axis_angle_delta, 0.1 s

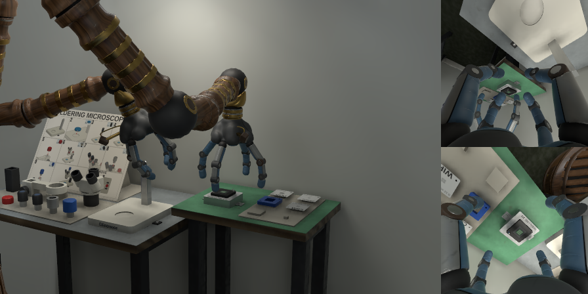R 654 61 884, 0 0 -100, -62 79 0, 172, tips 0 -95 179, 96 0 179, 0 96 179, -96 0 179. L 458 150 913, 40 -10 -91, -54 78 -32, 67, tips 0 44 178, 43 0 179, 0 -43 178, -43 0 179. Base. Camera -46 -1471 1367, 39 89 -23, 92 -40 1

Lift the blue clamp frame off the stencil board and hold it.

right position: 0.5 -0.3 0.1; gripper: 15.8; thumb: 0.0 0.4 0.0; index: -1.1 0.0 0.0; middle: 0.0 -1.2 0.0; ring: 1.3 0.0 0.0
left position: 0.0 0.0 0.0; gripper: 6.7; thumb: 0.0 0.0 0.0; index: 0.0 0.0 0.0; middle: 0.0 0.0 0.0; ring: 0.0 0.0 0.0
base: 0.0 0.0 0.0
